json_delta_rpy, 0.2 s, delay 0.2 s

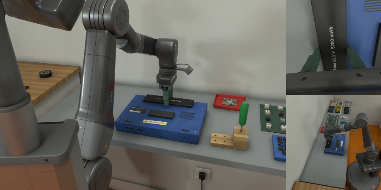R 513 -266 877, 0 0 -100, -94 33 0, 55. Base. Camera -486 -192 1438, 88 3 -47, 0 -100 -5

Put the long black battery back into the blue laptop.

{"arm": {"position": {"x": -0.4, "y": 0.3, "z": 0.3}, "grip": 0.73}}
